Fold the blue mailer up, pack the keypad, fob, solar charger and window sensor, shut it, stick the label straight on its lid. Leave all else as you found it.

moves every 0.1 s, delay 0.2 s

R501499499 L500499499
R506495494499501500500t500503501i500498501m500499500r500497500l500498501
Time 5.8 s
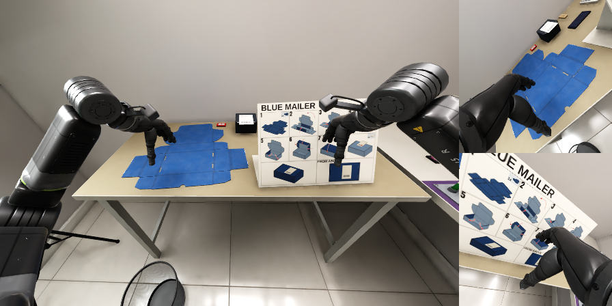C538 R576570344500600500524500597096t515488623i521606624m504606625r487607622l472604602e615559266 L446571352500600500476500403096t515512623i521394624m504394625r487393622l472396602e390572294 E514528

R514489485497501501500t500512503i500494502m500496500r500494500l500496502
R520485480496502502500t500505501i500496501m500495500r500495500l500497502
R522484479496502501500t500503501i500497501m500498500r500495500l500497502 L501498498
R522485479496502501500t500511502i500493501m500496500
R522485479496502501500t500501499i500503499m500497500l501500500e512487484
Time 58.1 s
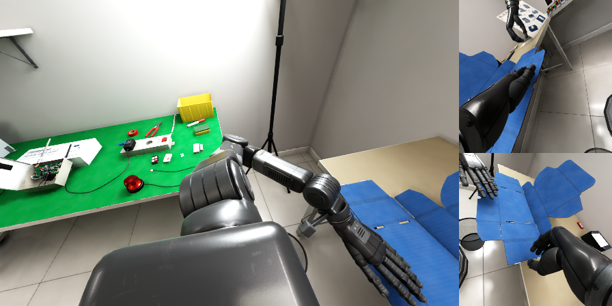C542 R619609203491599512549494587016t515531625i521562626m503563626r488563622l473565609e563564116 L573630277515597481438525575029t555396574i527357597m504347602r482356598l461379588e496593359 E580542

Ll500501501
Ll499498497
hold
E493500
E473500
E443501
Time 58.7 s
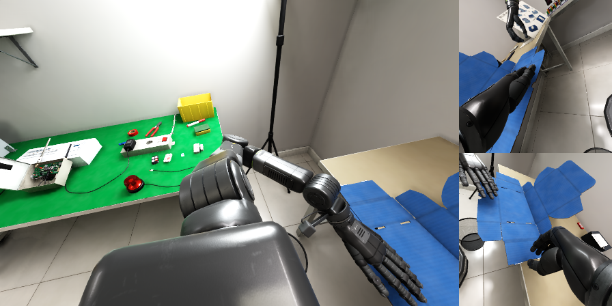C542 R619609203491599511549494587016t515531625i521562626m503563626r488563622l473565609e563564116 L573630277515597481438525575029t555396574i527357597m504347602r482356598l461380589e496593359 E580542

E410502
Ll500498497 E382503
E362503
E353503
E355503
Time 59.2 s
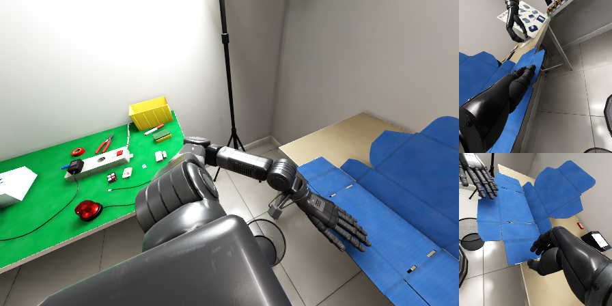C545 R622609243488599508518494598016t515531625i521562626m503563626r488563622l473565609e598563143 L554629298521597487417525550029t555396574i527357597m504347602r482356598l460379588e455592350 E561542

E369503
E393502
E425501
hold
hold
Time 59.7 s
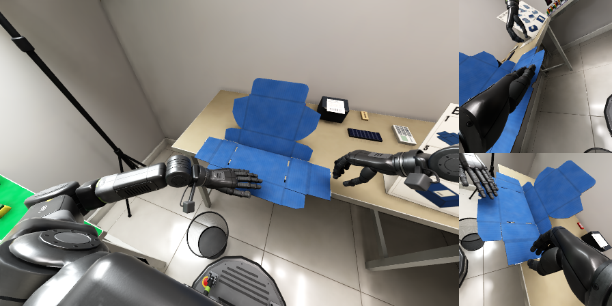C549 R588607318485599498451494587016t515531625i521562626m503563626r488563622l473565609e633562226 L500628317525597503404525486029t555396574i527357597m504347602r482356598l461380588e390591293 E521543

hold
hold
hold
hold
hold
R497497502501495499500t500497500i500503500m501503500r500503500l500503500 L500502498502499498500
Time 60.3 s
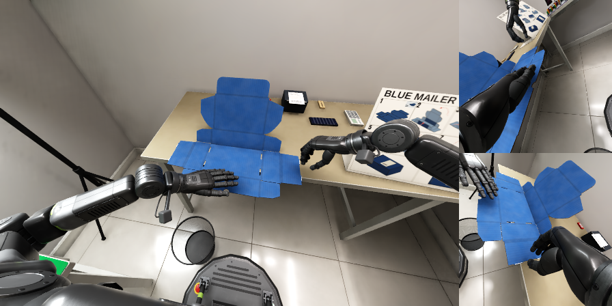C549 R569607333486599495435494575016t515531625i521562626m503563626r488563622l473565609e632562252 L484628315523597508409525467029t555396574i527357597m504347602r482356598l461380588e380591270 E510543

R494495504501491499500t500498500i500502500m501502500r500502500l500502500 L500504496504497496500
R493494505501490499500t500495500i500506500m500505500r500505500l500506500 L499505495504497496500
R494494505501489499500t500499500i500502500m500501500r500501500l500502500 L499505495504497496500
R494494505501489499500t500494500i500506500m500506500r500506500l500506500 L500505496505497496500
R494494505501489498500t500499500i500501500m500501500r500501500l500501500 L500505496505497496500
